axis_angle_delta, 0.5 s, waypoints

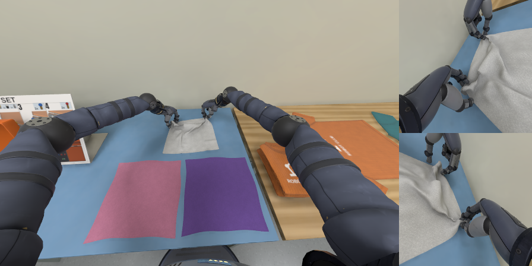R 751 -83 25, 9 2 -100, 64 76 7, 0, tips 17 45 122, 25 54 125, 7 56 124, -11 43 56, -22 42 51. L 705 120 25, 0 0 -100, -84 55 0, 38, tips 15 -20 125, 23 -73 125, 7 -73 125, -10 -41 66, -21 -40 59. Base. Head -3 46. Camera 131 -4 531, 70 -4 -72, -5 -100 0

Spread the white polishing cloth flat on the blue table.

right position: 0.0 0.0 0.0; thumb: 0.5 3.7 -2.3; index: -0.5 -2.0 -1.0; middle: -0.3 -1.9 -1.1; ring: 0.0 0.0 0.0; little: 0.1 0.0 0.0
left position: 0.0 0.3 1.8; gripper: 4.3; thumb: 0.0 0.3 0.0; index: 0.0 -0.2 0.0; middle: 0.0 -0.2 0.0; ring: 0.0 0.0 0.0; little: 0.0 0.1 0.1
base: 0.0 0.0 0.0
